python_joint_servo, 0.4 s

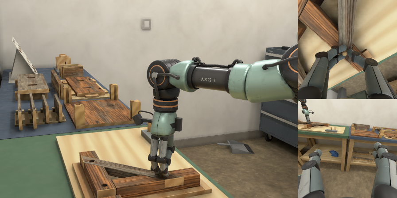R joints -16 49 64 -33 74 141, 405 -417 997, 58 80 -16, 81 -56 14, 126, tips 0 -75 146, 12 74 147, -12 74 147. L joints -10 44 101 41 -89 105, 370 449 927, -1 4 -100, 12 -99 -5, 1, tips 0 7 146, 12 -10 147, -12 -12 147. Torso joints 877. Base. Camera -32 1158 1304, 52 -82 -24, -84 -54 1
right.servo_j([-0.282, 0.849, 1.111, -0.570, 1.297, 2.462])
right.gripper.move(0.126)
right.move_thumb(0.000, -0.075, 0.146)
right.move_index(0.012, 0.074, 0.147)
right.move_middle(-0.012, 0.074, 0.147)
left.servo_j([-0.183, 0.774, 1.768, 0.717, -1.549, 1.834])
left.gripper.move(0.001)
left.move_thumb(0.000, 0.007, 0.146)
left.move_index(0.012, -0.010, 0.147)
left.move_middle(-0.012, -0.012, 0.147)
torso.move(0.877)
base.move(0.000, 0.000, 0.000)

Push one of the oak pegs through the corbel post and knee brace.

left.servo_j([-0.183, 0.776, 1.769, 0.718, -1.550, 1.827])
left.gripper.move(0.013)
left.move_thumb(0.000, 0.015, 0.146)
left.move_index(0.012, -0.017, 0.147)
left.move_middle(-0.012, -0.019, 0.147)
